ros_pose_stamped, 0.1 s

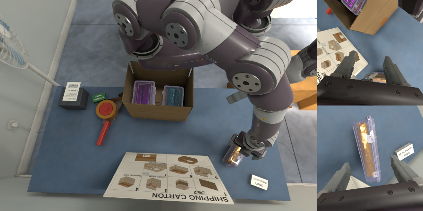R 464 142 128, 17 14 -98, 76 61 22, 94. L 278 106 305, -4 -50 -86, -25 84 -48, 65. Base. Camera 428 -214 825, -34 6 -94, 23 97 -2
right_pose: {position: {x: 0.4642, y: 0.1416, z: 0.1282}, orientation: {x: 0.429, y: 0.897, z: 0.098, w: 0.047}}
right_gripper: {position: 0.0938}
left_pose: {position: {x: 0.2775, y: 0.1061, z: 0.3047}, orientation: {x: 0.115, y: -0.959, z: 0.255, w: 0.050}}
left_gripper: {position: 0.0652}
base: {forward: 0.0000, left: 0.0000, turn_left: 0.000}

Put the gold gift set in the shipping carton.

right_pose: {position: {x: 0.4664, y: 0.1437, z: 0.1087}, orientation: {x: 0.429, y: 0.897, z: 0.098, w: 0.047}}
right_gripper: {position: 0.0940}
left_pose: {position: {x: 0.2776, y: 0.1063, z: 0.3047}, orientation: {x: 0.115, y: -0.959, z: 0.255, w: 0.050}}
base: {forward: 0.0001, left: 0.0001, turn_left: 0.000}
